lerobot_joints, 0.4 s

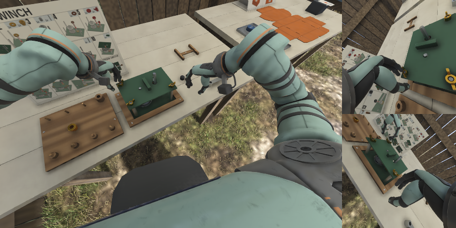R joints 41 61 -7 144 110 -118 79, 381 -194 142, -2 0 -100, 87 50 -2, 32, tips 13 17 104, 20 62 105, 6 62 105. L joints 74 53 -49 121 88 -100 84, 488 82 122, -1 0 -100, -91 42 0, 31, tips 13 -17 105, 20 -62 105, 6 -59 105. Torso joints 205. Base. Camera 149 -22 456, 43 -17 -89, -28 -96 5
{"right_j1.pos": 41.4, "right_j2.pos": 60.9, "right_j3.pos": -7.2, "right_j4.pos": 144.1, "right_j5.pos": 110.5, "right_j6.pos": -118.3, "right_j7.pos": 78.8, "right_grip.pos": 40, "right_thumb_x.pos": 12.7, "right_thumb_y.pos": 17.2, "right_thumb_z.pos": 104.5, "right_index_x.pos": 19.8, "right_index_y.pos": 61.6, "right_index_z.pos": 105.3, "right_middle_x.pos": 5.6, "right_middle_y.pos": 61.8, "right_middle_z.pos": 105.4, "left_j1.pos": 73.7, "left_j2.pos": 53.0, "left_j3.pos": -49.2, "left_j4.pos": 121.5, "left_j5.pos": 87.7, "left_j6.pos": -99.7, "left_j7.pos": 84.3, "left_grip.pos": 39, "left_thumb_x.pos": 12.8, "left_thumb_y.pos": -16.7, "left_thumb_z.pos": 104.6, "left_index_x.pos": 20.3, "left_index_y.pos": -61.6, "left_index_z.pos": 105.2, "left_middle_x.pos": 5.6, "left_middle_y.pos": -59.3, "left_middle_z.pos": 104.9, "t1.pos": 205.1, "forward.pos": 0.0, "left.pos": 0.0, "turn_left.pos": 0.0}

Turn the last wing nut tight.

{"right_j1.pos": 41.4, "right_j2.pos": 61.0, "right_j3.pos": -7.2, "right_j4.pos": 144.2, "right_j5.pos": 110.5, "right_j6.pos": -118.3, "right_j7.pos": 78.9, "right_grip.pos": 40, "right_thumb_x.pos": 12.3, "right_thumb_y.pos": 16.8, "right_thumb_z.pos": 103.9, "right_index_x.pos": 19.9, "right_index_y.pos": 60.8, "right_index_z.pos": 105.1, "right_middle_x.pos": 5.8, "right_middle_y.pos": 61.5, "right_middle_z.pos": 105.1, "left_j1.pos": 73.1, "left_j2.pos": 53.1, "left_j3.pos": -48.3, "left_j4.pos": 118.6, "left_j5.pos": 87.1, "left_j6.pos": -97.9, "left_j7.pos": 80.4, "left_grip.pos": 39, "left_thumb_x.pos": 12.7, "left_thumb_y.pos": -17.4, "left_thumb_z.pos": 104.6, "left_index_x.pos": 19.8, "left_index_y.pos": -61.3, "left_index_z.pos": 105.2, "left_middle_x.pos": 5.6, "left_middle_y.pos": -60.8, "left_middle_z.pos": 104.9, "t1.pos": 205.1, "forward.pos": 0.0, "left.pos": 0.0, "turn_left.pos": 0.0}
